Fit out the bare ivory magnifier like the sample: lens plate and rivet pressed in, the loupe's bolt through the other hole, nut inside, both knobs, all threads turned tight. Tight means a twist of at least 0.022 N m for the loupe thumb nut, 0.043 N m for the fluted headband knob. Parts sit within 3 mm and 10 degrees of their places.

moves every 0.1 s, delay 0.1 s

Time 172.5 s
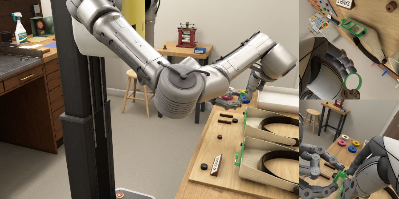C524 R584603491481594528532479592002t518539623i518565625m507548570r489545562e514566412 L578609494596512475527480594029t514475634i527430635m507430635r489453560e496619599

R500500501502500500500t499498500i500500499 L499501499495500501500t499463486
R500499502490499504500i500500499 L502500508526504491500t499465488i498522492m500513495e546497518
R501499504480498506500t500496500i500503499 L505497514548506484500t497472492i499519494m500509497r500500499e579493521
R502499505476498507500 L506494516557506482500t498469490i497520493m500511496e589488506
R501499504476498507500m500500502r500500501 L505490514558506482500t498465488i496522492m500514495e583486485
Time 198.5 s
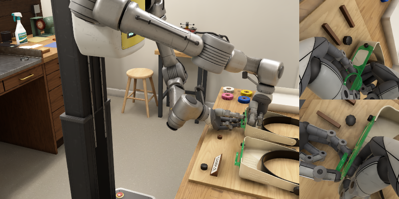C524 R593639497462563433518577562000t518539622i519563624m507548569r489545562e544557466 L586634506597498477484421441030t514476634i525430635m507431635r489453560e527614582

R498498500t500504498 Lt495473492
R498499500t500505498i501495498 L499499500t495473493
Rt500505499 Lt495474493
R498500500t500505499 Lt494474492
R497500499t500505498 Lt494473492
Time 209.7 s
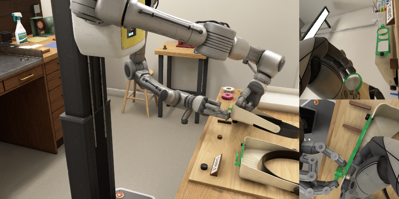C524 R578623500432536436508590542001t518538622i519564624m507547573r489544565e547550473 L570627500589517458530547583030t514476634i525430635m507431635r489453560e480616610

L503502514558507479500t498468490i497521492m500509497
L505499513558506478500t499464488i497523491m500511496
L506497512557506477500t499462487m500512496
L505493511557505477500t499463487e537506482
L504490510557505477500t499463487e540506474
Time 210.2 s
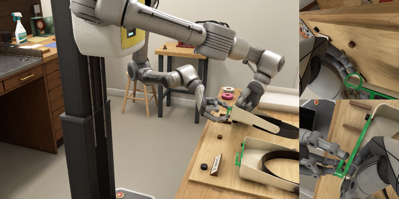C524 R578623500432536436508590542001t518538622i519564624m507547573r489544565e547550473 L573628508592520467538443573029t514476634i527430635m508431635r489453560e484617609

L503488507558505477500t499463486i495523490m499511495e543506467
L502486503558506477500t499463487e552503467
L502485500558505477500t499463487m499512495e555499465
Ri500497499 L501484498558505477500t499463487e550495465
Rt500501500i500499500 L499485494557505477500t499463487
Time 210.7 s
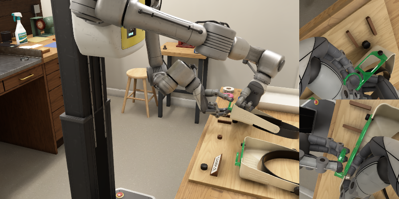C524 R578623500433536436508590542001t518538622i519564624m507547573r489544565e547550473 L575621512596509473504402481029t514476634i524430635m507431635r489453560e507619595

Rt500499500i500501500 L498486492555505477500t499463487e529494469
L498490492540504484500t499463487e513497478
Rt500499500i500501500 L498495495519501492500t499463487
Ri500502500 L499502500488498505500t499463487
Rt500499500 L500509505460496516500t499463487
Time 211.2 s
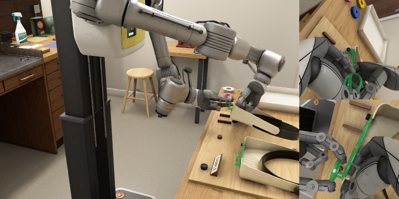C524 R578623500433536436508590543003t517537622i519565624m507547573r489544565e547550473 L574616509596502471479436426029t514476634i524430635m507431635r489453560e519616584

Ri500502500 L500512506445495522500t499463487e471506525
Ri500502500 L499513504443494523500t499463487e470504531
L498514500443494523500t499463487e466502532
L497514497442494523500t498463487e462500534
L495512494442494523500t498463487e460498534
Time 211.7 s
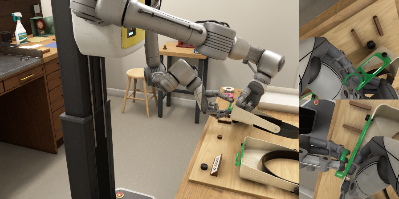C524 R578623500432536436508590542005t517536622i519567624m507547573r489544565e547550473 L575624511596514474517402511029t514476634i524430635m507431635r489453560e504619595

L494510491442494523500t498463487m500511496e460496531
L493508489442495522500t498463487e461494525
L493506488442495522500t498463487e466494520
L494502487442494522500t498463487e475494514
Ri500499500 L494499486442494523500t498463487e487496510
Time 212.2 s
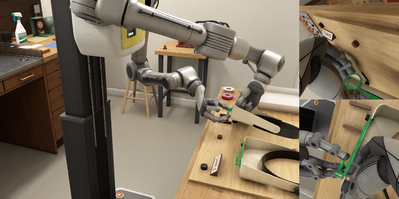C524 R578623500432536436508590542005t517536622i519568624m507547573r489544565e547550473 L572629505591522465540471587029t514476634i524430635m507431635r489453560e483617608

L494496486442495523500t498463487
Rt500501500i499499500m500500507r500499506 L495494488444495522500t498463486
Rt501505500i500496500 L498495492459496515500t498463486
Ri500495500 L499497496479498508500t498463487i498523491
Rt500502500 L499498498493499502500t498463487
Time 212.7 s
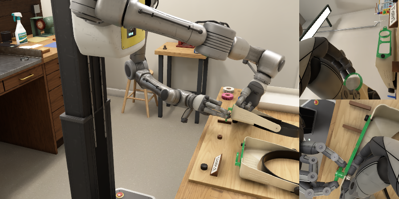C524 R578623501433536436508590542002t518538622i518565624m507547580r489543571e547550473 L570627500587518455526561575029t514476634i524430635m508431635r489453560e481616611

Rt500502499i500498498 L498499499498500500500t498463487
Rt500505498i501495497m500500498r500500498 Lt497463487
Rm500500496r500500497 L499499499500500500500t497463487
Rt500504499i501496499r500500497 Lt497463487
Rt500503499i500497499m500500497r500500497 L499499499503500499500t497463487
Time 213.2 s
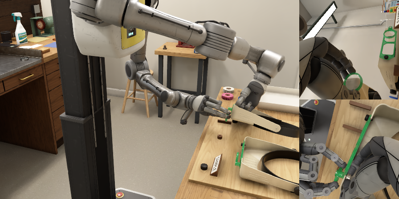C524 R578623501433536436508590542000t518539622i519564623m507547577r489544569e547550473 L570627500587518455525564573029t514476634i525430635m508431635r489453560e481616610

Rm500500497r500500497 L500501503521503493500t497463487
Rr500501498 L501504507543506485500t497463487i498523491
Rt500503499 L503504512555507480500t497462486e498500498
L504502513558506478500t497462486
L505499513558506478500t497463487
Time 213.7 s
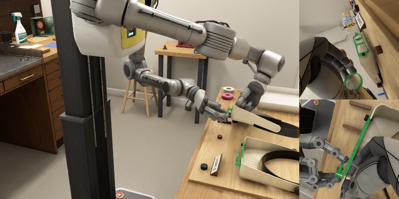C524 R578623500432536436508590542001t518539622i519564624m507547574r489544565e547550473 L571629503589524461539505592029t514476634i527430635m508431635r489453560e479616611

L505497512558506478500t497463487e530506485
Rt500503499 L505493511558506477500t497463487e538507479
L504490509558505477500t497463487e543506473
L504488507557505477500t498463487e547505469
L503486504558505477500t498463487e561499470
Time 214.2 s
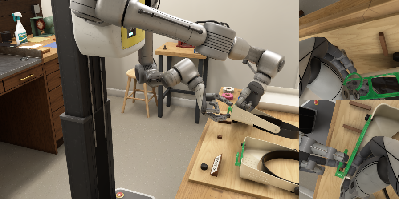C524 R578623501433536436508590542000t518539622i519564624m507547574r489544565e547550473 L574626510595518474528413541029t514476634i527430635m508431635r489453560e493618603

L502485501558505477500t498463487e562496468
Ri500498499 L502484499558505476500t498463487e547494464
Rt500501500i500499500 L500485495558505477500t498463487e534495464
Rt500499500i500501500 L498487492556505478500t498463487m499512496e515497468
L497490493540503483500t498463487e500500479
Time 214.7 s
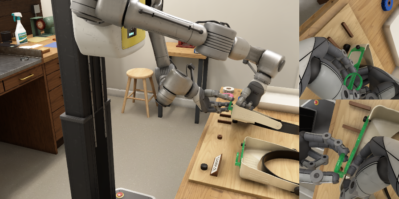C524 R578623501433536436508590543001t518539622i518565624m507547574r489544565e547550473 L575618510597503474487418444029t514476634i527430635m508430635r489453560e517617588

Rt500499500i500501500 L497496496518501492500t498463487e493502490
Rt500499500i500501500 L499503501487499505500t498463487e483504501
Rt500498500i500502500 L501508505460496516500t498465488i495521492m499511496
L500511505446494521500t496472492i496518494m499507498r500500499e472505520
L499512504443494522500t497468490i496520493m499509497e480502529
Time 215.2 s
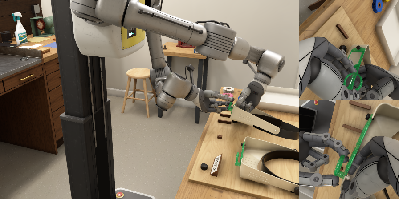C524 R578623500432536436508590542004t517537622i518567624m507547574r489544565e547550473 L575619510597504476492412452029t514476634i526430635m507430635r489453560e511618585

L498513500443494523500t498465488i497522491m499511496e484500536
Rt500499500 L497513497443494523500t498463487i496523491m499512496
L495512494442495523500t498463487
L494510492442495523500t498463487e460496533
L493507490442495522500t498463487m500512495e459495526
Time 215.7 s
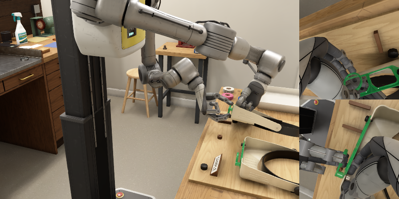C524 R578623500432536436508590542005t517536622i518567624m507547574r489544565e547550473 L574627509594520474531419550029t514476634i526430635m506431635r489453560e497619601

L493505488443495522500t498463487e464494520
L493503487443495522500t498463487
Ri499501499 L494500487443495522500t498463487
L494497487442494522500t498463487
Ri500499500m499500507r500499506 L495494488444494522500t498463487
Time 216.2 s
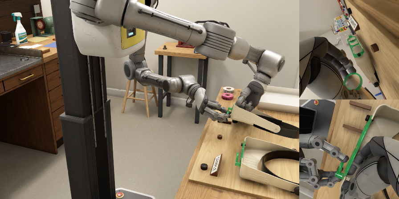C524 R578623500432536436508590542005t517536622i518568623m507547574r489544565e547550473 L571628503588524460537516591029t514476634i526430635m507431635r489453560e480616610

Rt500504501i500496501 L497495492460496516500t498463487
L498498496480498507500t498463487
Rt501504500i501495500 L499500498493500502500t498463487
Rt500499500i501494500 L499499499t498463487
Rt500502499i500498499 Lt498465488i497522491m500510496
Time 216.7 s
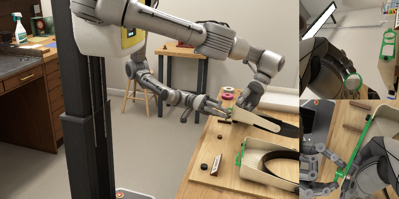C524 R578623500433536436508590542001t518539623i519565625m506547580r489543571e547550473 L570626500586520453525564573029t514476634i526430635m507431635r489453560e481616611

Rt501505498i501496497m500500499r500500499 Lt498465488
Rt501508498i501495497m500500496r500500497 L499500499503500499500t497466488
Rt501506498i501496498 L500502502521502491500t496474493i496517494m500506498
Rt500504499i500498499m500500497r500500497 L501505506542505483500t496474493
Ri500497499m500500497r500500497 L502504511554507478500t496473492e500500498
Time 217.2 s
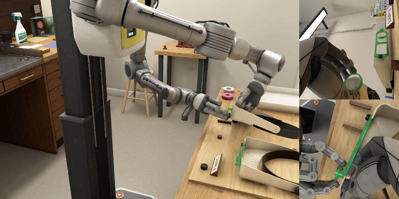C524 R578623500432536436508590542000t518539622i519564624m507547577r489544569e547550473 L570627500587522456531546583029t514476634i526430635m508431635r489453560e481616611

Rr500501497 L504503513558507477500t497469490i497518493m499507497e508503493
Rm500501498 L505499513558506477500t498465488i497520492m499509496e520505489
Rt501505498i501496498m500501498 L505496512558505477500t498462486i496522491m499511495e532506485
Rt501504498r500500499 L505492510558505477500t498462487e541507479
Rt500504499i500497499 L505490509558505477500t498463487e545506473
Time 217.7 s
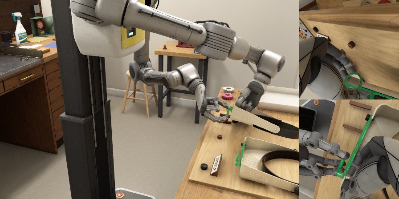C524 R578623500432536436508590542000t518540622i519564624m507548573r489544565e547550473 L573628508592523469538442572029t514476634i526430635m507431635r489453560e486617608

Ri500497499m500500501 L504487507558506477500t498463487m500511496e547504466
L503486504558506477500t498462487e546502463
L501485501558505477500t498463487e545499462
Rt500503499r500500501 L500484498558505476500t498463487e543495463
Rt500501499i500499499r500500501 L499484494558505476500t498462487e540493466
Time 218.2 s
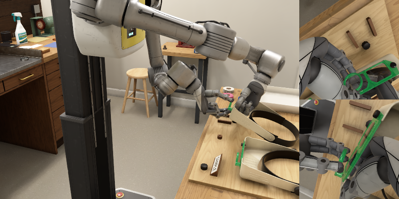C524 R578623500433536436508590543000t518539623i518564624m507548573r489544564e547550473 L575622511597510476505402480030t514476634i525430635m507430635r489453560e508619594

Rt500499500i500501500r500500499 L499485492556505477500t498463487e521496469
Rr500500499 L498490493540503484500t498463486e502500479
Ri500501500 L498495496519501492500t498463487e493501489
Rt500499500i500501500 L499502501487498504500t498463487e483504500
Rt500497500i500503500 L500508505460496515500t498463487
